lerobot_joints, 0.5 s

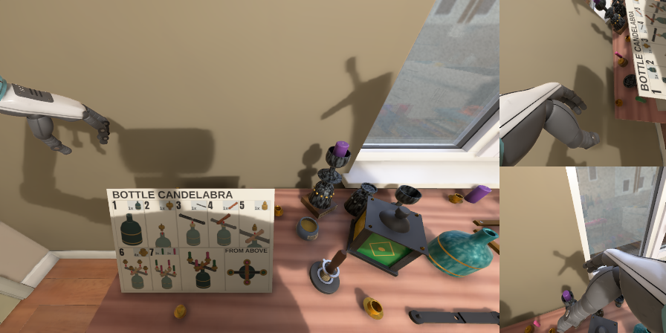R joints 47 111 13 112 117 -68 79, 446 -343 504, 37 67 -64, 85 -52 -6, 96, tips 15 -12 123, 21 106 124, 4 106 125. L joints 86 69 -34 106 86 -88 -20, 541 376 314, 23 23 -95, -70 71 0, 50, tips 15 -14 125, 21 -79 125, 4 -80 125. Torso joints 171. Base. Head 0 39. Camera 215 0 513, 77 0 -63, 0 -100 0
{"right_j1.pos": 47.5, "right_j2.pos": 110.9, "right_j3.pos": 13.1, "right_j4.pos": 111.6, "right_j5.pos": 116.8, "right_j6.pos": -67.6, "right_j7.pos": 79.4, "right_grip.pos": 100, "right_thumb_x.pos": 15.0, "right_thumb_y.pos": -12.0, "right_thumb_z.pos": 123.1, "right_index_x.pos": 21.2, "right_index_y.pos": 105.6, "right_index_z.pos": 124.3, "right_middle_x.pos": 4.0, "right_middle_y.pos": 106.3, "right_middle_z.pos": 125.3, "left_j1.pos": 85.7, "left_j2.pos": 68.7, "left_j3.pos": -33.8, "left_j4.pos": 105.6, "left_j5.pos": 85.5, "left_j6.pos": -88.1, "left_j7.pos": -20.0, "left_grip.pos": 52, "left_thumb_x.pos": 15.2, "left_thumb_y.pos": -14.0, "left_thumb_z.pos": 124.7, "left_index_x.pos": 21.1, "left_index_y.pos": -79.2, "left_index_z.pos": 125.1, "left_middle_x.pos": 4.2, "left_middle_y.pos": -79.5, "left_middle_z.pos": 124.8, "t1.pos": 171.5, "forward.pos": 0.0, "left.pos": 0.0, "turn_left.pos": 0.0, "pan.pos": 0.0, "tilt.pos": 39.4}

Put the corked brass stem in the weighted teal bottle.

{"right_j1.pos": 69.6, "right_j2.pos": 89.2, "right_j3.pos": -4.1, "right_j4.pos": 105.2, "right_j5.pos": 114.6, "right_j6.pos": -79.9, "right_j7.pos": 49.1, "right_grip.pos": 100, "right_thumb_x.pos": 15.0, "right_thumb_y.pos": -12.0, "right_thumb_z.pos": 123.1, "right_index_x.pos": 21.2, "right_index_y.pos": 105.6, "right_index_z.pos": 124.3, "right_middle_x.pos": 4.0, "right_middle_y.pos": 106.3, "right_middle_z.pos": 125.3, "left_j1.pos": 85.8, "left_j2.pos": 68.7, "left_j3.pos": -33.8, "left_j4.pos": 105.5, "left_j5.pos": 85.5, "left_j6.pos": -88.2, "left_j7.pos": -20.0, "left_grip.pos": 52, "left_thumb_x.pos": 15.4, "left_thumb_y.pos": -14.0, "left_thumb_z.pos": 124.8, "left_index_x.pos": 21.0, "left_index_y.pos": -79.4, "left_index_z.pos": 125.2, "left_middle_x.pos": 4.2, "left_middle_y.pos": -79.7, "left_middle_z.pos": 124.8, "t1.pos": 171.1, "forward.pos": -0.1, "left.pos": -0.1, "turn_left.pos": 0.0, "pan.pos": 0.0, "tilt.pos": 39.4}
